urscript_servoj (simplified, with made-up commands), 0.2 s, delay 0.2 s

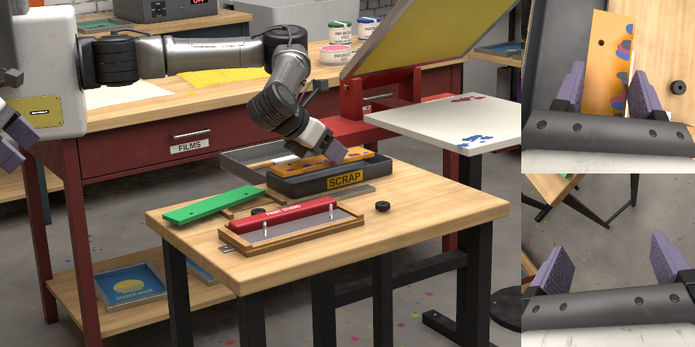R joints 78 20 -62 104 -93 76 2, 492 57 198, 5 63 -77, 98 -19 -9, 94. L joints 95 90 -104 112 -130 113 127, 338 638 89, -25 70 -67, 94 35 0, 53. Torso joints 259. Camera 1976 240 608, -94 15 -32, 17 98 -6
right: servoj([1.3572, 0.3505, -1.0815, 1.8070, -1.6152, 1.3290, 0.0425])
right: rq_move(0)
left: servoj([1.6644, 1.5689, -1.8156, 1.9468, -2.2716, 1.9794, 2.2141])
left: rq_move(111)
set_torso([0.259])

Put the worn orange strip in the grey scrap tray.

right: servoj([1.3576, 0.3497, -1.0818, 1.8055, -1.6157, 1.3290, 0.0417])
left: servoj([1.6100, 1.7706, -1.8056, 2.0460, -2.3497, 1.8994, 2.1539])
left: rq_move(143)
